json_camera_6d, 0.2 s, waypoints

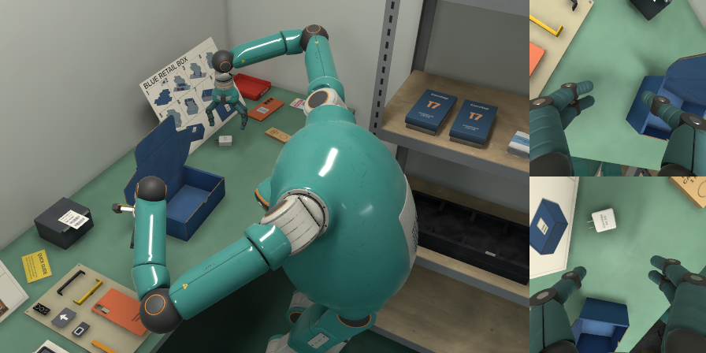R -128 -183 1913, 2 77 63, 99 6 -10, 90, tips 0 -54 145, 12 53 146, -12 52 146. L -340 146 1526, -30 48 83, 4 -86 51, 65, tips 0 41 141, 12 -40 142, -12 -40 142. Base. Camera 1201, -1 -78 -63
{"right": {"position": [-0.128, -0.183, 1.913], "rotation": [0.118, -0.632, 0.766, 0.993, 0.059, -0.104], "gripper": 0.090, "thumb": [0.000, -0.054, 0.145], "index": [0.012, 0.053, 0.146], "middle": [-0.012, 0.052, 0.146]}, "left": {"position": [-0.340, 0.146, 1.526], "rotation": [-0.954, -0.187, -0.233, 0.044, -0.860, 0.509], "gripper": 0.065, "thumb": [0.000, 0.041, 0.141], "index": [0.012, -0.040, 0.142], "middle": [-0.012, -0.040, 0.142]}, "base": [0.000, 0.000, 0.000]}

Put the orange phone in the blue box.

{"right": {"position": [-0.128, -0.182, 1.912], "rotation": [0.118, -0.633, 0.765, 0.993, 0.060, -0.104], "gripper": 0.089, "thumb": [0.000, -0.054, 0.145], "index": [0.012, 0.054, 0.146], "middle": [-0.012, 0.053, 0.146]}, "left": {"position": [-0.340, 0.146, 1.525], "rotation": [-0.954, -0.187, -0.233, 0.044, -0.860, 0.509], "gripper": 0.065, "thumb": [0.000, 0.041, 0.140], "index": [0.012, -0.040, 0.142], "middle": [-0.012, -0.040, 0.142]}, "base": [0.003, -0.016, 0.017]}
